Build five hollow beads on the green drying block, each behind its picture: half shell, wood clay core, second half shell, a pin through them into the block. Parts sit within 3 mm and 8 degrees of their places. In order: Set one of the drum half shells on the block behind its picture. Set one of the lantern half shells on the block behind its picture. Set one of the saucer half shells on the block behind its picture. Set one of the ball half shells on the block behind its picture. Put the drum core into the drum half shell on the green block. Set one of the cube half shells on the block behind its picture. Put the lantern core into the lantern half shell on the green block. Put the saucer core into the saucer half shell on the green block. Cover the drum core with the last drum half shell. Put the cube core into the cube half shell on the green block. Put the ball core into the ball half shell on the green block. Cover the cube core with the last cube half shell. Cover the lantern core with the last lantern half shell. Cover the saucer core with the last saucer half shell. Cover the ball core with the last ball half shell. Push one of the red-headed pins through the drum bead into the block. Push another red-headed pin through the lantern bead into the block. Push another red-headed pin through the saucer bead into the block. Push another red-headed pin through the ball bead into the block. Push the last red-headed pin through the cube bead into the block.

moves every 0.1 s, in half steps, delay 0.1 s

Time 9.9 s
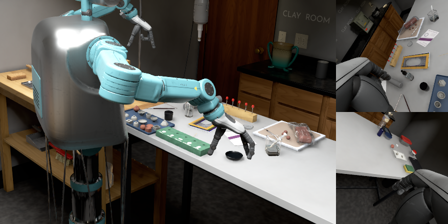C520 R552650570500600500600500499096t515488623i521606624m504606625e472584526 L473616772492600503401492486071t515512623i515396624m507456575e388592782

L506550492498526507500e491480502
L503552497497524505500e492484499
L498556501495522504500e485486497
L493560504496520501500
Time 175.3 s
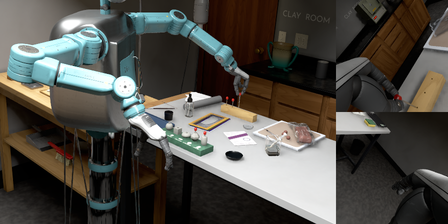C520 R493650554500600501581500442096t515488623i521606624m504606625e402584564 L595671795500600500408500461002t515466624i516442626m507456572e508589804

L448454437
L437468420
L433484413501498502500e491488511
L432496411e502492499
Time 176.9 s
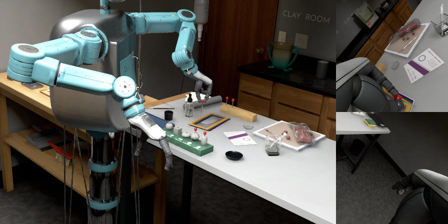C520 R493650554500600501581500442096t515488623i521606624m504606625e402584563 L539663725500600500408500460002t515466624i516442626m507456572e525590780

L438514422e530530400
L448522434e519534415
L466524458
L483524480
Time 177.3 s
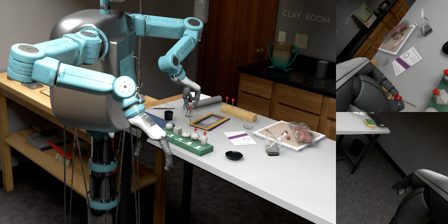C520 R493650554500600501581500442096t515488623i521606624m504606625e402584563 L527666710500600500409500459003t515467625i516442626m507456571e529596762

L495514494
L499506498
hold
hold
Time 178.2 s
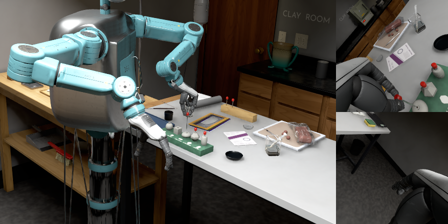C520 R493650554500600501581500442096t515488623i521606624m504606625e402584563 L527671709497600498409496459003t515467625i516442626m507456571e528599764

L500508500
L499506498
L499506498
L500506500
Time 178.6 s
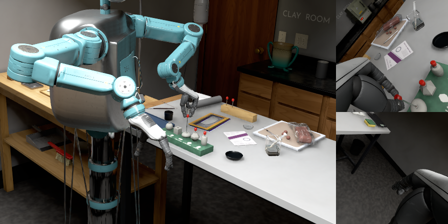C520 R493650554500600501581500442096t515488623i521606624m504606625e402584563 L527673709496600497409495459003t515467625i516442626m507456571e528600764

L500504500
L500502500
hold
hold
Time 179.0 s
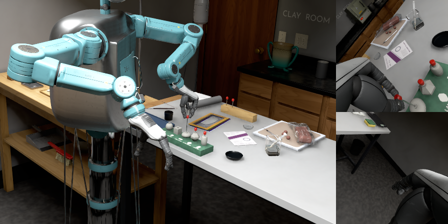C520 R493650554500600501581500442096t515488623i521606624m504606625e402584564 L527673709496600497409495459003t515467625i516442626m507456571e528600764

L500508500
L500516500
L500518500
L500518500
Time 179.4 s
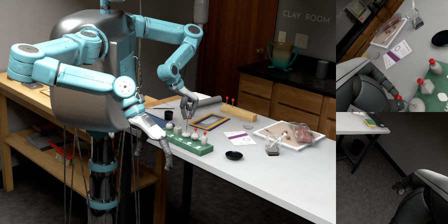C520 R493650554500600501581500442096t515488623i521606624m504606625e402584564 L527676709496600497409495459003t515467625i516442626m507456571e528602764

L499518498
L499518498
L500516500e500502494
L500512500
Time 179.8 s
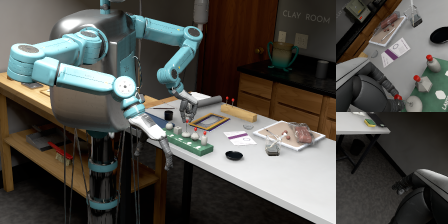C520 R493650554500600501581500442096t515488623i521606624m504606625e402584564 L526679709496600497409495459003t515467625i516442626m507456571e528603763

hold
hold
hold
L499506498502500499500
L500512497503500497500
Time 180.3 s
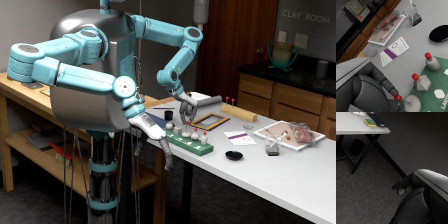C520 R493650554500600501581500442096t515488623i521606624m504606625e402584563 L526680709496600497409495459003t515467625i516442626m507456571e528604762

L499514498503500497500
L499510498t500498499i500501499
L499506498t500499500i500501500
L500502500t500501500i500499500
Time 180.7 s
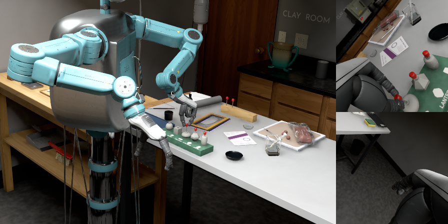C520 R493650554500600501581500442096t515488623i521606624m504606625e402584563 L526683709497600499409497459003t515466625i516442626m507456571e528605761

Lt500502500i500499500
Lt500502500i500498500
Lt500503500i499497500
Lt500505500i499493500m500500501
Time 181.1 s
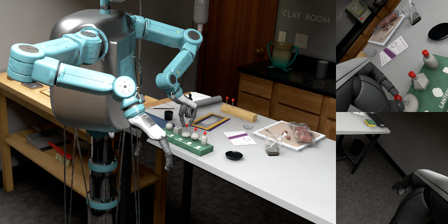C520 R493650554500600501581500442096t515488623i521606624m504606625e402584563 L526683709497600499409497459005t515468625i516441626m507456571e528606761

Lt500504500m500500502
Lt500502500
hold
Lm499500501
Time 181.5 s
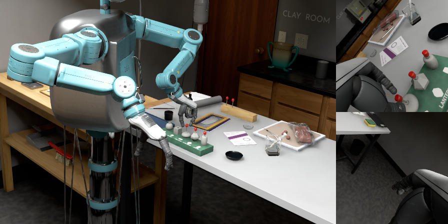C520 R493650554500600501581500442096t515488623i521606624m504606625e402584563 L526683709497600499409497459012t515472625i515434626m506456573e528606761

hold
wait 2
L501486502
L505472509500498500500
L520464530500494500500
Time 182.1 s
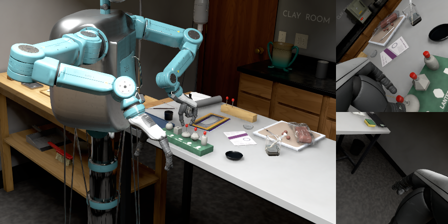C520 R493650554500600501581500442096t515488623i521606624m504606625e402584563 L527680709498600499409497459012t515472625i515434626m506456574e528604762

L536464554500492500500
L550476576502492499500e487460580
L559490589502492499500e478462588
L561498593500492500500e469470590
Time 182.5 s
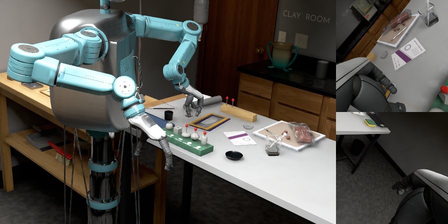C520 R493650554500600501581500442096t515488623i521606624m504606625e402584563 L536675724498600499411498454012t515472625i515434626m506456574e525596777

L561500593500490500500e464478584
L561500593502490499500e462482575
L562500594502492499500e459482569
L562500594502492499500e460482561
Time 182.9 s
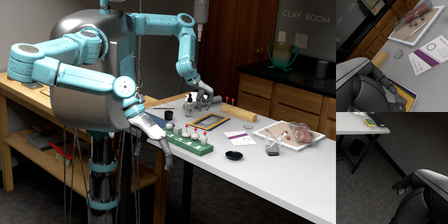C520 R493650554500600501581500442096t515488623i521606624m504606625e402584563 L549675743498600499415498448012t515472625i515434626m506456574e517592794

L561500593502492499500e462488551
L561500593502492499500e464492544
L561500593499490498500e469494535
L561498593499490498500
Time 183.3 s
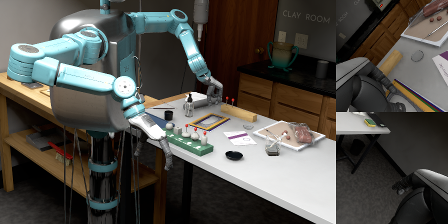C520 R493650554500600501581500442096t515488623i521606624m504606625e402584563 L562675763498600499418498443012t515472625i515434626m506456574e510590803

L561500593502492499500e476508524
L561500593502492499500
L560500594502492499500
L561498593500492497500
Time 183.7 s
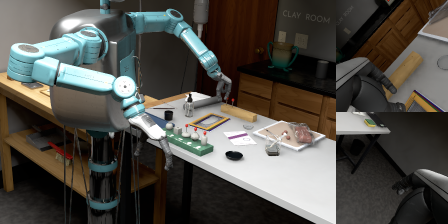C520 R493650554500600501581500442096t515488623i521606624m504606625e402584563 L575675782499600500422499438012t515472625i515434626m506456574e505591807

L560500591500492497500
L555504582502490499500
L546508569502490499500
L531512545502492499500e517504483
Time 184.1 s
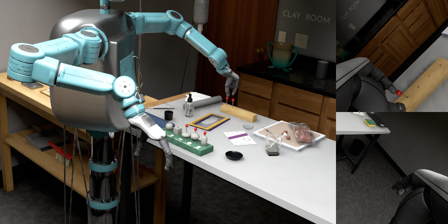C520 R493650554500600501581500442096t515488623i521606624m504606625e402584563 L586676800499600500426499433012t515472625i515434626m506456574e507593805

L518514527502492499500
L508510509
hold
L500500500
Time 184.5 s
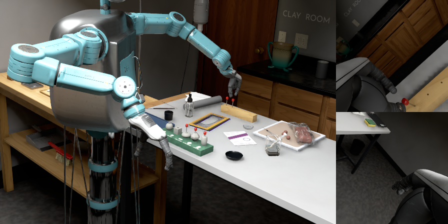C520 R493650554500600501581500442096t515488623i521606624m504606625e402584564 L588678803500600500428500430012t515472625i515434626m506456574e509594803

hold
hold
L500514500
L499528498
L499532498
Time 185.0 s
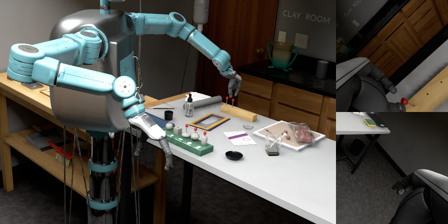C520 R493650554500600501581500442096t515488623i521606624m504606625e402584563 L588681803500600500428500430012t515472625i515434626m506456574e510595802

L500524500
L500514500
hold
hold
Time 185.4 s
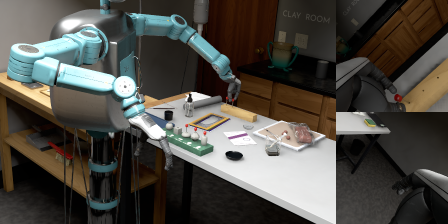C520 R493650554500600501581500442096t515488623i521606624m504606625e402584564 L588684803500600500428500430012t515472625i515434626m506456574e511597801

Lt500496500i500505500
Lt500494500i501507500
Lt500494500i501507500
Lt500494500i501507500
Lt500494500i501507500
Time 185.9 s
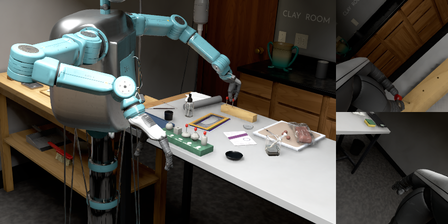C520 R493650554500600501581500442096t515488623i521606624m504606625e402584564 L588684803500600500428500430003t515466625i516441626m506456574e511597801

Lt500498499i500503499
Lt500498499i500504498
L500500500m500500499
L500496500m500500498
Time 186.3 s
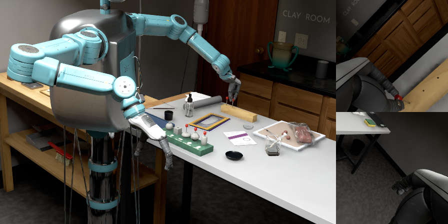C520 R493650554500600501581500442096t515488623i521606624m504606625e402584564 L588684803500600500428500430002t515467625i516443626m506456574e510597801

L500488500
L500482500
L502478499
L500474500
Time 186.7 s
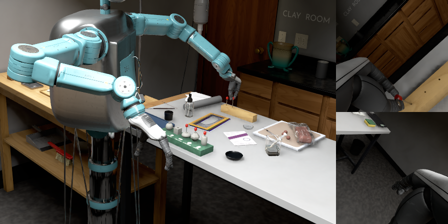C520 R493650554500600501581500442096t515488623i521606624m504606625e402584564 L588681803500600500428500430002t515467625i516443626m506456572e510595803

L500472500
L500468500
L499468498
L496466495
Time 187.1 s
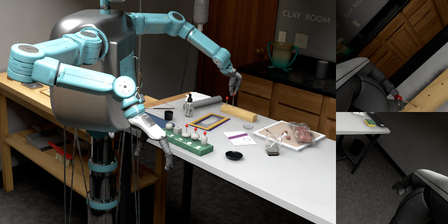C520 R493650554500600501581500442096t515488623i521606624m504606625e402584564 L588674803500600501428500430002t515467625i516443626m506456572e508593805

L487456479
L475446461e482470518
L458450439e483470517
L446466422
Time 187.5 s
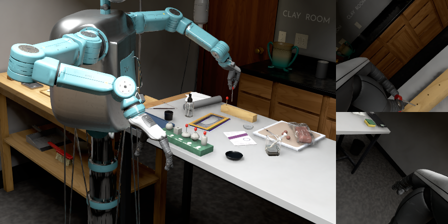C520 R493650554500600501581500442096t515488623i521606624m504606625e402584564 L583665795500600501428501430002t515467625i516443626m506456572e505587808

L440482415
L440492412
L439498410
L439502410e520496483
